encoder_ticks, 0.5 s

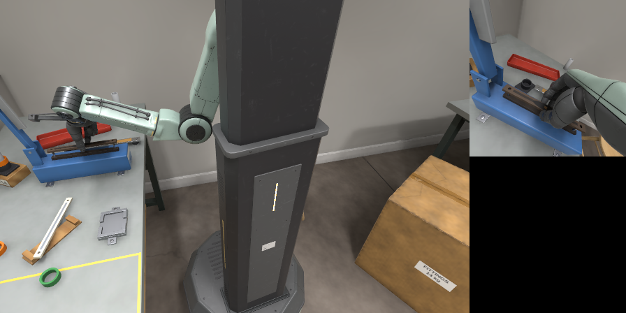R joints -79 14 100 -37 -99 78, 301 500 917, 3 17 -98, 99 -12 0, 13, tips 19 40 148, 31 72 150, 8 72 150, -13 48 73. Torso joints 704. Base. Camera -605 271 1508, 72 -27 -65, -35 -94 0
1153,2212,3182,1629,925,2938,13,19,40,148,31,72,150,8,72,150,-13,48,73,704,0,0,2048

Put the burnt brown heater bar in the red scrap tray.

1153,2218,3195,1627,909,2926,1,21,58,143,29,63,147,7,65,147,-13,50,68,704,0,0,2048
